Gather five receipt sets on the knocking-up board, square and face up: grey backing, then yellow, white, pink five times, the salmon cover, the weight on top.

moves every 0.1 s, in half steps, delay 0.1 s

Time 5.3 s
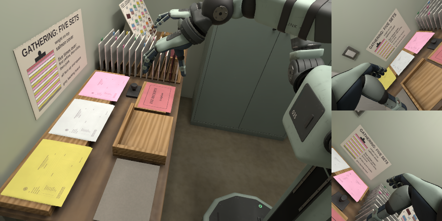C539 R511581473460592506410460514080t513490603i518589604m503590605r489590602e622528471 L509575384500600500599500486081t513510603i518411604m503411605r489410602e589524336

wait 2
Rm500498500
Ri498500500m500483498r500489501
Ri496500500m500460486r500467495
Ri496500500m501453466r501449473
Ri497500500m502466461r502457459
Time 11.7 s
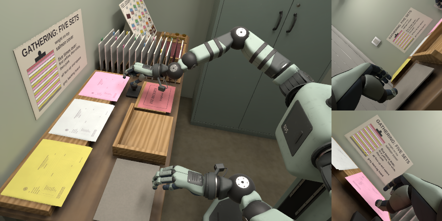C539 R476631459436576510425435511016t513519605i513559605m505536563r492534556e586581477 L513635337432573509572568490024t513479604i518442605m503442605r490442602e584590266

L480548499496500478500e481434535
L479552492496498478500e475446536
L488550495497496482500e474476528
L494536498499498488500
L492516499498500494500
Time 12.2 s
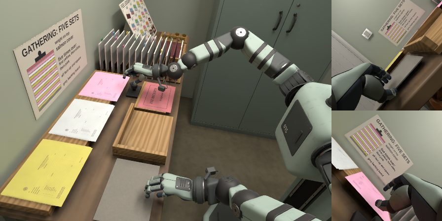C539 R476631459436576510425435511016t513519605i513559605m505536563r492534556e586581477 L510646336444582507582557489024t513479604i518442605m503442605r490442602e580580272

L490504503
L486502503
L488500503500500504500t500499501i500503500m500503500r500502500
L498498504501502512500t500499500i500502500m500501500
L508498503503502518500t500493499i500504499m500502500r500505500
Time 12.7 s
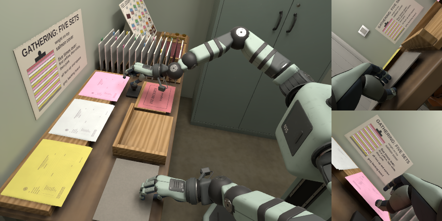C539 R476631459436576510425435511016t513519605i513559605m505536563r492534556e586581477 L506648337445583507583555489022t513477604i518443605m503443605r490443602e577580275

L512496499505500520500t501487497i500507498m500504499e480544499
L510494499505500520500r500505500e474556504
L508496501503500520500t501490497i500506499m500504499e465560515
L508498497503498518500t501491497i500506499m500504499
L510500495503498514500i499507498m500504499r500502500
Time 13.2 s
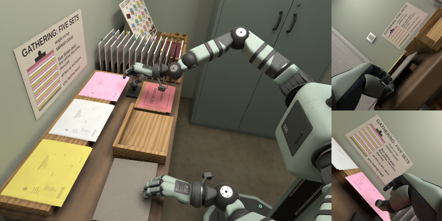C539 R476631459436576510425435511016t513519605i513559605m505536563r492534556e586581477 L508647337433573509573568490007t513468602i518449604m503447604r490449602e572591276

L512502495t500491497i499507498m500504499r500503500
L508500497500500504500i499507498m500504499e498520500
Lt501490496i500507498m500504499e502510496
L504492498m500504499r500503499
L502484500t501489496e513494489
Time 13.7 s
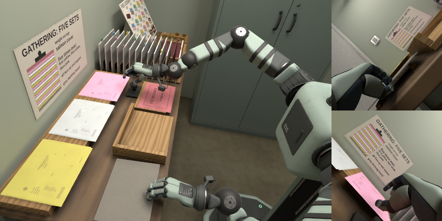C539 R476631459436576510425435511016t513519605i513559605m505536563r492534556e586580477 L509647336428568510568573491005t513467603i517451604m503449604r489451603e569599277

L502474500i500507498e517484485
L500468500e519474487
L496458502i500507498m500504499e525460486
L494452504i499508497r500503499e531456484
L498468502
